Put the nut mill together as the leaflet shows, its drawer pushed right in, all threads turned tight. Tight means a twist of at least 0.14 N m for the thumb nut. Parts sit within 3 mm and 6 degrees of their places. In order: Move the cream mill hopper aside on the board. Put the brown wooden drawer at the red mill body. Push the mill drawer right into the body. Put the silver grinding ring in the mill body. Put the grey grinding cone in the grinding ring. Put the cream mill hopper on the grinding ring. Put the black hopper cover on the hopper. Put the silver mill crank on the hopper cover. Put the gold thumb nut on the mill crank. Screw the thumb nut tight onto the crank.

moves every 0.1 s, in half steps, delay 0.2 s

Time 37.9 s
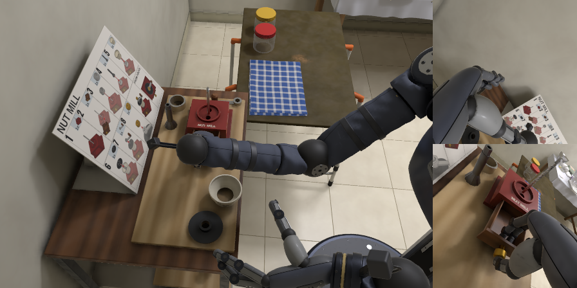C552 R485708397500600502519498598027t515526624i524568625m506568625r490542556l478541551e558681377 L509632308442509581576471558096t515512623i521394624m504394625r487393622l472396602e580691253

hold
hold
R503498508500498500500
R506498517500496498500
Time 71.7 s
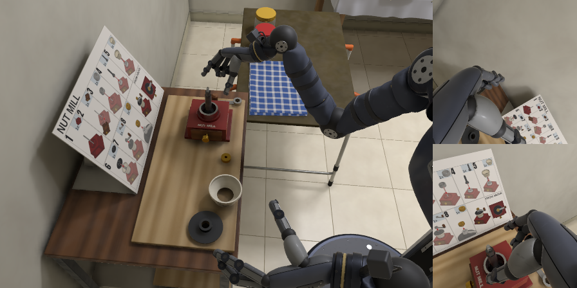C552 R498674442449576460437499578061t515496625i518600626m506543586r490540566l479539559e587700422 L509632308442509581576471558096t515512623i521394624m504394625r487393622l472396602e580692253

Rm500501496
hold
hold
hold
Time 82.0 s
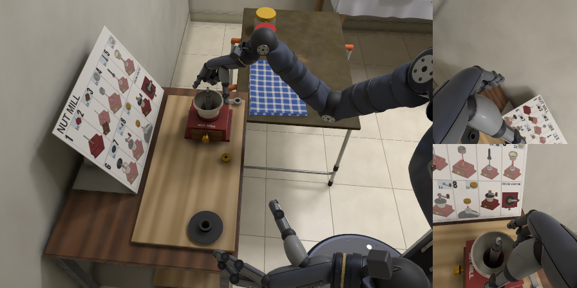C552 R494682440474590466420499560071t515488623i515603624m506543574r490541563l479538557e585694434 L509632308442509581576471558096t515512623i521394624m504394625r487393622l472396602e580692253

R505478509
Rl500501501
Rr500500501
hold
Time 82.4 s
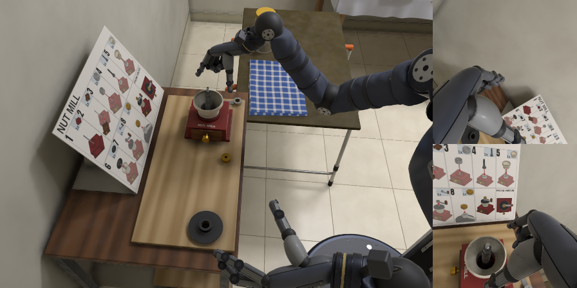C552 R496674443474590466420499560071t515488623i515603624m506543574r490541565l479538559e583690437 L509632308442509581576471558096t515512623i521394624m504394625r487393622l472396602e580692253

hold
R501488496500498502500t499508501i500492501
R500476488498496502500t499512501i500488501
R499470464494494503500t500513501i500490500
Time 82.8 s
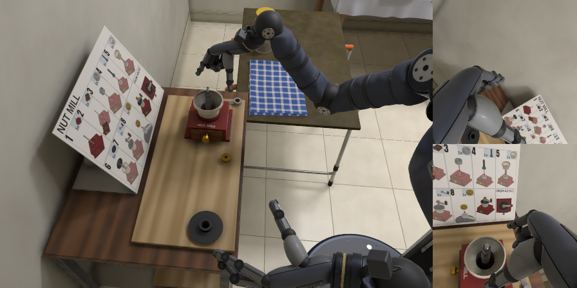C552 R496674443474590466420499560070t515488623i515603625m506543574r490541566l479539560e582690437 L509632308442509581576471558096t515512623i521394624m504394625r487393622l472396602e580692253

R500472436493494505500t500512500i500495498
R499486413493494505500t500513500i500492499
R499502401494494503500t500513500i500488500
R499512397494494503500t500504500i500495500
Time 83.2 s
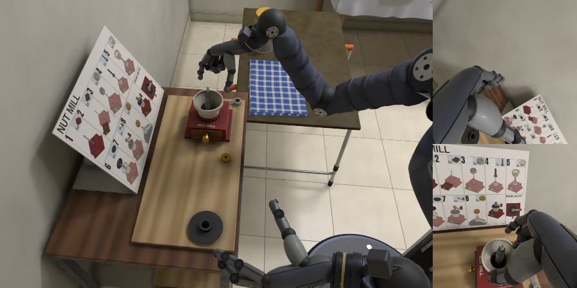C552 R496668433472588462418499557047t515504624i515590625m506543574r490541566l479539560e579689435 L509632308442509581576471558096t515512623i521394624m504394625r487393622l472396602e580692253

R499520397494494503500t500501500i500498500
R499524397494494503500i500498500
R499528397494494503500t501505500i501493500m500500499r500500499l500500499
R497532400494494503500t501500500i500499500m500500501r500499500l501500500
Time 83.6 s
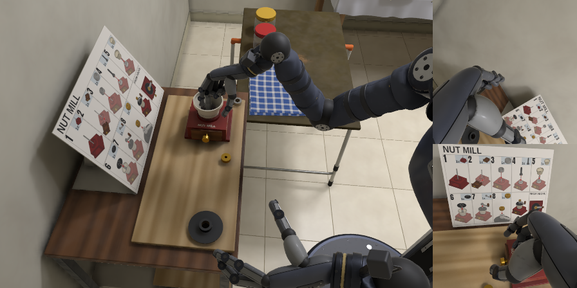C552 R496671410472586457415499553036t515512624i515582625m506543574r490541566l479539560e578694425 L509632308442509581576471558096t515512623i521394624m504394625r487393622l472396602e580692253

R497536402494496503500t500505500i500495500m500500499r500500499l500500499
R498540404494496503500t500501500i500501500m500500501r500500501l500500501e517520458
R496540406496496502500e518514482
R494546408496496502500i500502500e517510490
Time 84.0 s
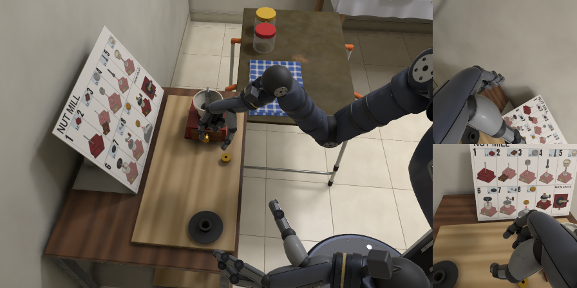C552 R495679388472583453414500550030t515515624i515576625m506543574r490540565l479539559e580700413 L509632308442509581576471558096t515512623i521394624m504394625r487393622l472396602e580692253

R494552410494494503500e516510496
R493558412492494503500e515510494
R492562420494496503500e512506498
R492564435496496502500e512506496
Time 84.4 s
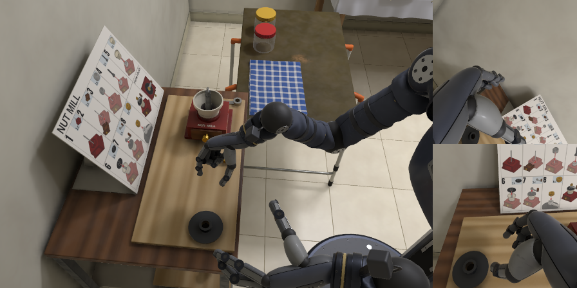C552 R494689367473581449412500547030t515515624i515578625m506543575r490540566l478539560e583702410 L509632308442509581576471558096t515512623i521394624m504394625r487393622l472396602e580692253

R492560453e510504499
R494546471e503500506
R496530486e500498512
R498514496
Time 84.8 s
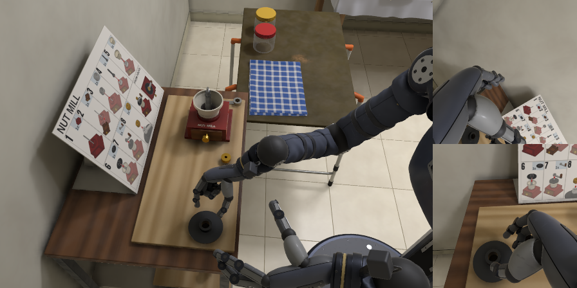C552 R492703353473580446411500545030t515515624i515578625m506543575r490540566l478539560e586703409 L509632308442509581576471558096t515512623i521394624m504394625r487393622l472396602e580691253

hold
R500500500
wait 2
R498508498
R495518495
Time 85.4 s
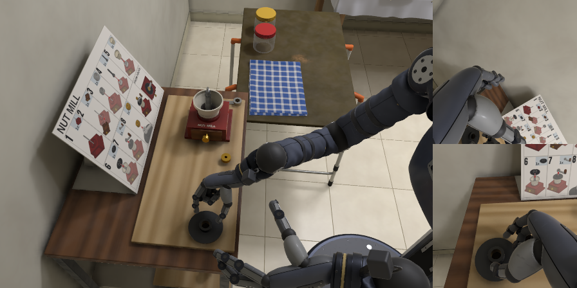C552 R491705352473580446411500545030t515515624i515578625m506543575r490540566l478539560e586703411 L509632308442509581576471558096t515512623i521394624m504394625r487393622l472396602e580691253

R494526489
R494530487t500504500i500496500
R496528488t500512500i500488500
R497520492t500512500i500488500
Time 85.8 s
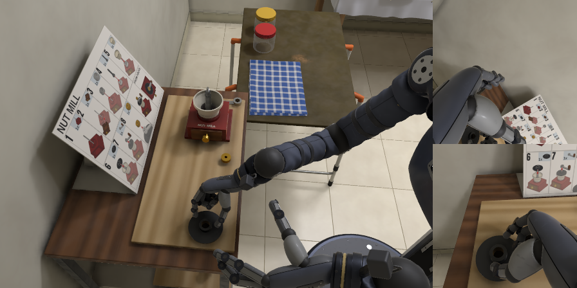C552 R490710351473580446411500545030t515515624i515578625m506543575r490540566l478539560e586704409 L509632308442509581576471558096t515512623i521394624m504394625r487393622l472396602e580691253

Rt500504500i500495500
R500502500t500503499i501496499m500500498r500500498l501500498
Rm500500497r500500497
Rt500506499i500494499m500500497l501500497
Rm500500497r500500497
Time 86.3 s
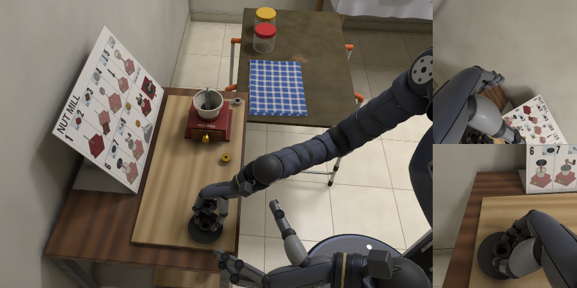C552 R490713349473580446411500545017t516524624i516569625m506543573r490540565l479539559e587704408 L509632308442509581576471558096t515512623i521394624m504394625r487393622l472396602e580691253

Rm500500497r500500497l500500498
Rm500500497l500500498
hold
R500500500r500501498l500501499
R500490502
R501474504
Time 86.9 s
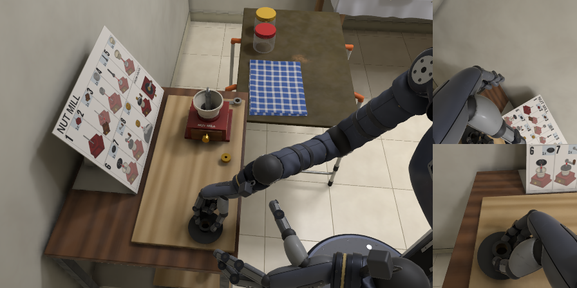C552 R490713349473580446411500545017t516525624i515569626m506543568r490540561l479539555e587704408 L509632308442509581576471558096t515512623i521394624m504394625r487393622l472396602e580692253

R499450510
R499432520e474484515
R501420538
R501416552500502500500
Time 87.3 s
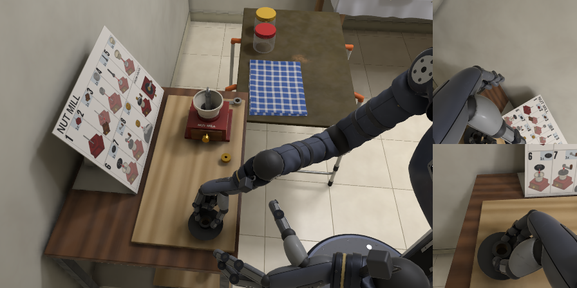C552 R490708350473580446411500545017t515524624i515569626m506543568r490541560l478540555e585704408 L509632308442509581576471558096t515512623i521394624m504394625r487393622l472396602e580692253

R502422564500504500500
R503428572500506500500
R502436578
R501442585500504498500
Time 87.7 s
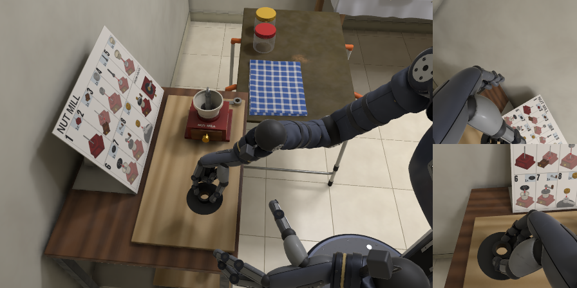C552 R490690361471580447412499547017t515524624i515569626m506543568r490541560l478540555e580699414 L509632308442509581576471558096t515512623i521394624m504394625r487393622l472396602e580691253

R501448589500506498500e493474551
R502454591500506500500e499476555
R504460592500504500500
R504462594500504500500
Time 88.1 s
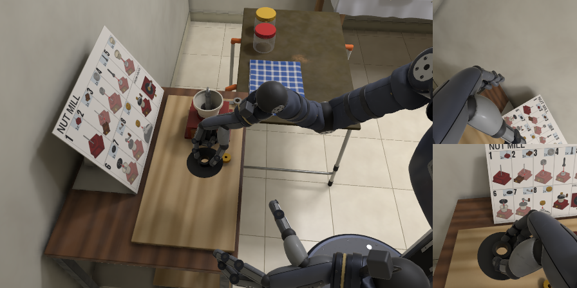C552 R490677380470580448413500550017t515524624i515569626m506543568r490541560l478540555e577694424 L509632308442509581576471558096t515512623i521394624m504394625r487393622l472396602e580691253

R502468596500506500500
R503476598500506500500
R503480600500506500500
R503484600500506500500
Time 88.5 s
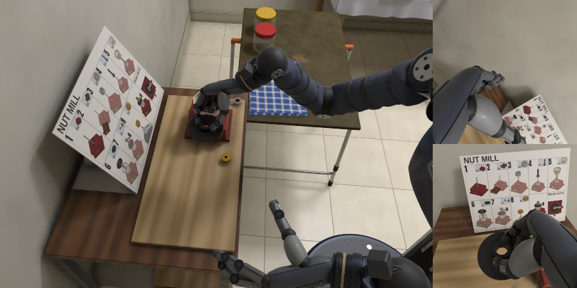C552 R491669401468580449415500553017t515524624i515569626m506543568r490541560l478540555e579689435 L509632308442509581576471558096t515512623i521394624m504394625r487393622l472396602e580692253

R503492600500506500500
R503500598500506500500
R503510586502506500500
R503516568502506500500
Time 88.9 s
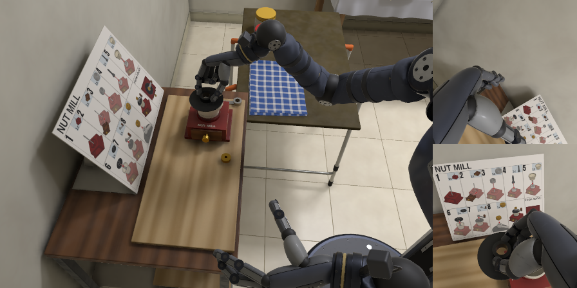C552 R491666423465579450418500557017t515524624i515569626m506543568r490541560l478540555e584686444 L509632308442509581576471558096t515512623i521394624m504394625r487393622l472396602e580692253

R501522538500504500500
R500522512
R500514500
hold
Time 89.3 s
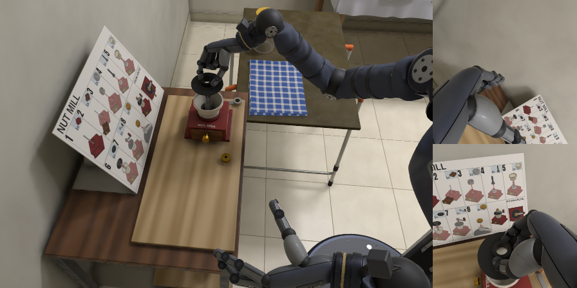C552 R492669438464580451420500560017t515524624i515569626m506543568r490541560l478540555e589685448 L509632308442509581576471558096t515512623i521394624m504394625r487393622l472396602e580692253

hold
hold
R502506498
R502512498500500502500
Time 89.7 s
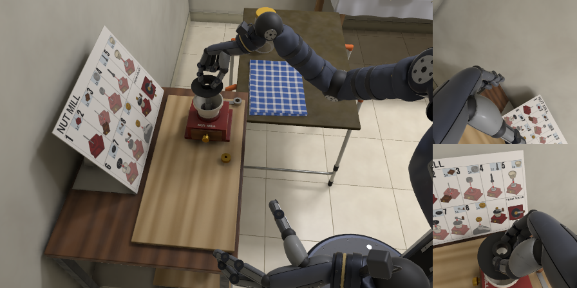C552 R492671438464580452420500560017t515524624i515569626m506543568r490541560l478540555e590686447 L509632308442509581576471558096t515512623i521394624m504394625r487393622l472396602e580692253

R502516498
R502518500500500502500
R502520500
R502522500
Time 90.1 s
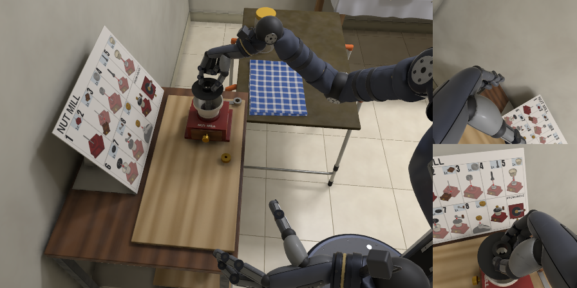C552 R492673438463579452420499560017t515524624i515569626m506543568r490541560l478540555e591688447 L509632308442509581576471558096t515512623i521394624m504394625r487393622l472396602e580692253

R500524500
R500526500
R500524500
R500522500
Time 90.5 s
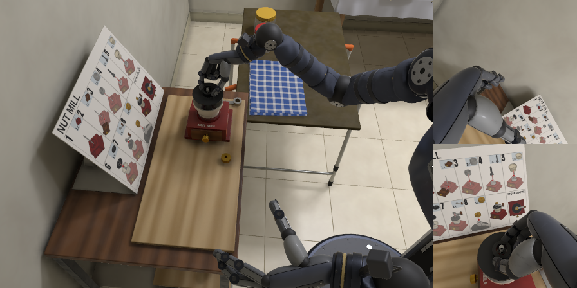C552 R492679438463579452420499560017t515524624i515569626m506543568r490541560l478540555e594690445 L509632308442509581576471558096t515512623i521394624m504394625r487393622l472396602e580692253

R502520500
R502516500
R500510500t499505499m500501499
hold
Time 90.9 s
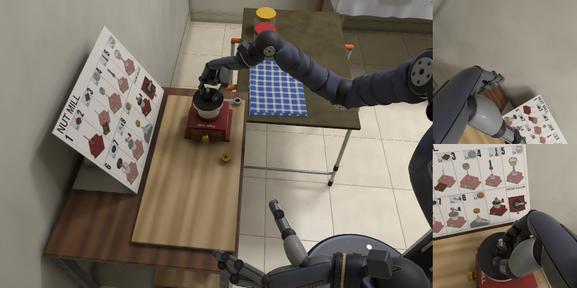C552 R492683438463579452420499560017t515524624i515569626m506543568r490541560l478540555e596692444 L509632308442509581576471558096t515512623i521394624m504394625r487393622l472396602e580692253

hold
Rt500504499i501496499
Rt500501500i500499500
Rt500499500i500501500
Rt500498500i500502500
Rt500497500i500503500
Rt500496500i500504500
Rt500491500i500508500m500499503r500500502l500500502
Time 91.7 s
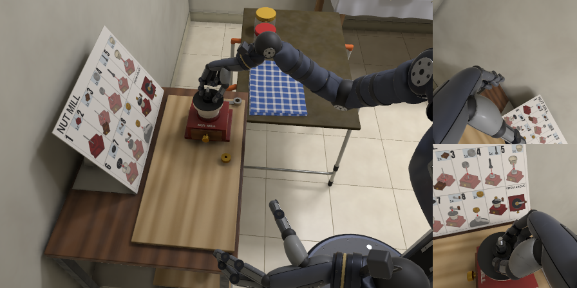C552 R492684438463579452420499560020t515523624i515570626m506544567r490541560l478540555e597693444 L509632308442509581576471558096t515512623i521394624m504394625r487393622l472396602e580692253

Rt500490500m500499505r500498503l501499503
R502492502t499491500m500500505r500498503l501498503
R505482505m500500504r500499503l500499503
R509466511t500501500r500501503l500500502
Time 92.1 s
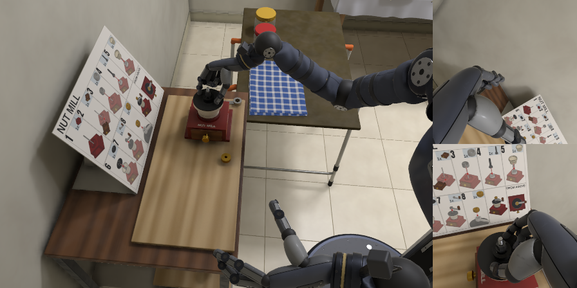C552 R492684438463579452420499560032t515514624i515578626m506543571r490540562l479540557e597693444 L509632308442509581576471558096t515512623i521394624m504394625r487393622l472396602e580692253

R512452515t500504500r500501502
R512448517
R512450517r500500501
R510464513
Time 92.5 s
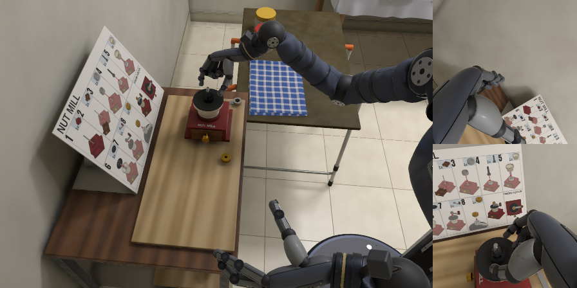C552 R494676440462579452420499560033t515513625i515579626m506543574r490540565l479539559e596690446 L509632308442509581576471558096t515512623i521394624m504394625r487393622l472396602e580692253

R505478507
R502490504
hold
hold
